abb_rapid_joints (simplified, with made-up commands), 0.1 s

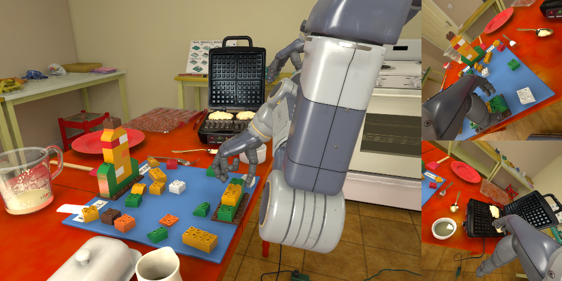R joints -19 42 66 119 -12 -111 -57, 417 -344 240, 0 0 -100, 100 0 0, 96, tips 15 -12 123, 21 106 124, 4 106 125, -13 107 122, -28 104 102. L joints 38 11 -97 103 -26 -94 76, 363 30 63, 0 1 -100, -94 -33 0, 44, tips 15 -17 124, 23 -76 125, 6 -76 125, -10 -40 62, -22 -40 55. Torso joints 626. Base. Camera -2 584 414, 58 -73 -35, -79 -62 -2
T_ROB_R: MoveAbsJ [-19.2,42.4,66.4,119.1,-11.7,-110.7,-56.5], v10, fine, tool0;
T_ROB_R: g_MoveTo 96.0;
T_ROB_R: Set_thumb [15.0,-12.0,123.1];
T_ROB_R: Set_index [21.1,105.7,124.2];
T_ROB_R: Set_middle [4.0,106.3,125.3];
T_ROB_R: Set_ring [-12.5,106.7,121.6];
T_ROB_R: Set_little [-28.1,104.4,102.2];
T_ROB_L: MoveAbsJ [37.6,10.7,-96.7,102.8,-26.0,-94.0,75.6], v10, fine, tool0;
T_ROB_L: g_MoveTo 44.3;
T_ROB_L: Set_thumb [14.8,-16.6,124.3];
T_ROB_L: Set_index [23.3,-75.8,125.4];
T_ROB_L: Set_middle [6.2,-76.0,124.9];
T_ROB_L: Set_ring [-10.2,-40.4,61.7];
T_ROB_L: Set_little [-21.9,-40.1,54.7];
Set_torso [626.3];
Set_base [0.0,0.0,0.0];

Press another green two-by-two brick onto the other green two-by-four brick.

T_ROB_R: MoveAbsJ [-19.3,42.4,66.4,119.0,-11.7,-110.6,-56.5], v10, fine, tool0;
T_ROB_L: MoveAbsJ [29.6,12.8,-87.3,103.6,-22.7,-92.8,69.9], v400, fine, tool0;
T_ROB_L: g_MoveTo 43.5;
T_ROB_L: Set_thumb [14.7,-17.7,124.3];
T_ROB_L: Set_index [23.3,-75.6,125.3];
T_ROB_L: Set_middle [6.5,-75.7,124.9];
T_ROB_L: Set_ring [-10.2,-39.4,64.7];
T_ROB_L: Set_little [-21.1,-39.6,57.3];
